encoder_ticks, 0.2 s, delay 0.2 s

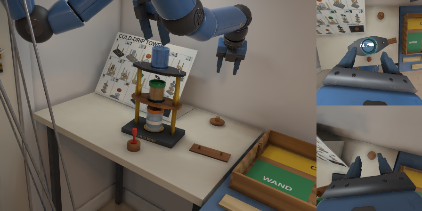R joints 3 37 55 14 -68 151, 743 -199 233, 43 20 -88, 41 -91 0, 48. L joints -37 17 112 -9 -109 -161, 492 -51 350, 36 -9 -93, -23 -97 0, 72. Torso joints 817. Base. Camera -289 -592 540, 76 50 -40, 58 -81 8
2079,2473,2672,2202,1279,3761,48,1631,2244,3321,1948,812,214,72,817,0,0,2048

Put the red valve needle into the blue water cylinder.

2079,2472,2675,2201,1278,3761,48,1583,2168,3363,1963,809,195,44,817,0,0,2048
